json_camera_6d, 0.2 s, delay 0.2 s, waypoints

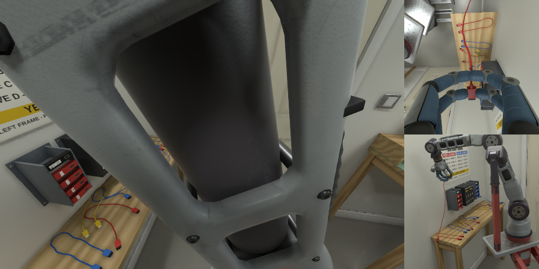R -401 64 162, 6 64 77, -98 -9 15, 0, tips 17 -7 131, 18 4 130, -18 14 130, -18 -14 130. Base. Camera 1414, 0 -86 -51
{"arm": {"position": [-0.401, 0.064, 0.162], "rotation": [-0.166, 0.767, -0.620, -0.984, -0.092, 0.150], "gripper": 0.000, "thumb": [0.017, -0.007, 0.131], "index": [0.018, 0.004, 0.130], "middle": [-0.018, 0.014, 0.130], "ring": [-0.018, -0.014, 0.130]}, "base": [0.000, 0.000, 0.000]}

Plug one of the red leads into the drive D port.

{"arm": {"position": [-0.401, 0.067, 0.164], "rotation": [-0.173, 0.765, -0.621, -0.983, -0.095, 0.156], "gripper": 0.000, "thumb": [0.019, 0.018, 0.106], "index": [0.018, -0.030, 0.091], "middle": [-0.018, -0.023, 0.096], "ring": [-0.018, 0.023, 0.095]}, "base": [0.000, 0.000, 0.000]}
